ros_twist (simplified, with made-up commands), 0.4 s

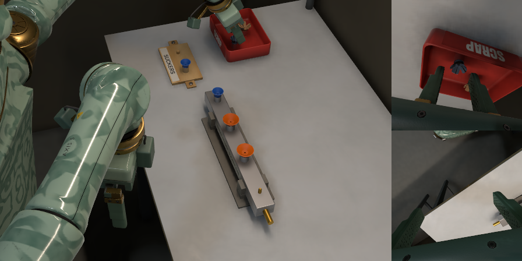R 403 -84 259, 0 0 -100, 0 100 0, 110. L 544 579 50, 36 22 -91, -50 87 1, 40. Base. Camera 561 -595 992, -7 66 -75, 99 11 1

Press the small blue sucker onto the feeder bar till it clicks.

right_twist: {linear: {x: 0.000, y: 0.000, z: 0.000}, angular: {x: 0.00, y: 0.00, z: 0.00}}
right_gripper: {position: 0.110}
left_twist: {linear: {x: -0.121, y: -0.117, z: 0.063}, angular: {x: 0.00, y: 0.00, z: -0.03}}
left_gripper: {position: 0.043}
cmd_vel: {linear: {x: 0.000, y: 0.000}, angular: {z: 0.000}}
